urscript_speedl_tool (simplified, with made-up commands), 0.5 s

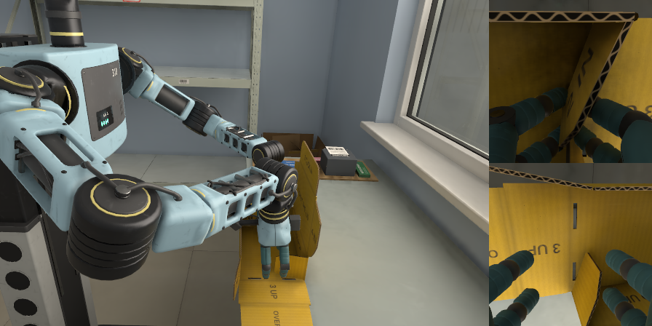R 79 470 588, 7 97 21, -2 -21 98, 58, tips 18 -38 131, 19 37 131, -19 37 131, -19 -36 131. L 81 533 819, 3 100 0, 0 0 100, 0, tips 18 5 130, 19 -8 130, -19 -5 130, -19 8 130. Base. Camera 1331, 1 38 92, 100 -3 0

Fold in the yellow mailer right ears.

right: speedl(in_tool([0.180, -0.056, -0.046, -0.04, 0.09, 0.03]), a=5)
right: rq_move(118)
right: set_thumb([0.000, 0.000, 0.000])
right: set_index([0.000, 0.000, 0.000])
right: set_middle([0.000, 0.000, 0.000])
right: set_ring([0.000, 0.000, 0.000])
left: speedl(in_tool([0.000, -0.001, 0.000, 0.00, 0.00, 0.00]), a=5)
left: rq_move(254)
left: set_thumb([0.000, 0.000, 0.000])
left: set_index([0.000, 0.000, 0.000])
left: set_middle([0.000, 0.000, 0.000])
left: set_ring([0.000, 0.000, 0.000])
set_base([0.000, 0.000, 0.000])
